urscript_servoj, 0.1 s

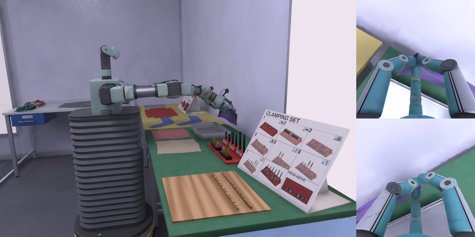R joints 94 13 -103 58 -152 63 23, 825 -131 182, 83 -12 -55, -53 -50 -69, 7, tips 0 3 145, 11 6 145, -16 10 145. L joints 85 11 -83 57 52 -74 -127, 819 104 174, 83 13 -54, 53 -49 69, 1, tips 0 11 145, 7 -3 144, -6 -4 144. Torso joints 302. Base. Camera 175 -1733 486, 17 96 -20, 98 -18 -3
servoj([1.6443, 0.2265, -1.7923, 1.0052, -2.6556, 1.1063, 0.3941]) # right
rq_move(243) # right
set_thumb([0.000, 0.003, 0.145]) # right
set_index([0.011, 0.006, 0.145]) # right
set_middle([-0.016, 0.010, 0.145]) # right
servoj([1.4828, 0.1854, -1.4461, 1.0026, 0.9097, -1.2887, -2.2116]) # left
rq_move(253) # left
set_thumb([0.000, 0.011, 0.145]) # left
set_index([0.007, -0.003, 0.144]) # left
set_middle([-0.006, -0.004, 0.144]) # left
set_torso([0.302])
set_base([0.000, 0.000, 0.0000])

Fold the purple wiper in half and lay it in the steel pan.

servoj([1.6480, 0.1932, -1.8429, 0.9255, -2.6159, 1.0254, 0.4283]) # right
rq_move(255) # right
set_thumb([0.000, 0.007, 0.143]) # right
set_index([0.005, 0.003, 0.142]) # right
set_middle([-0.013, 0.008, 0.143]) # right
servoj([1.4820, 0.1588, -1.4527, 0.9217, 0.8808, -1.2062, -2.2577]) # left
rq_move(255) # left
set_thumb([0.000, 0.000, 0.139]) # left
set_index([-0.005, 0.003, 0.136]) # left
set_middle([0.007, 0.004, 0.136]) # left
